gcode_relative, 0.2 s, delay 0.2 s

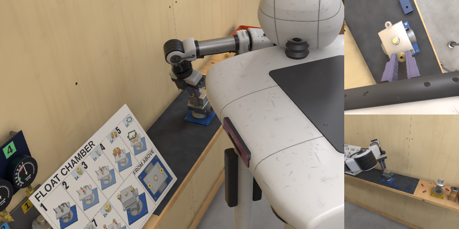R 669 121 126, 22 -30 -93, -81 -59 0, 17. Base. Camera -643 448 1004, 80 -14 -58, -25 -96 -10

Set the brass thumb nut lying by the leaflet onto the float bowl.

G91 G1 X-0.1 Y-0.1 Z0.2 A-0.1 B0.1 C-5.5 S0.0
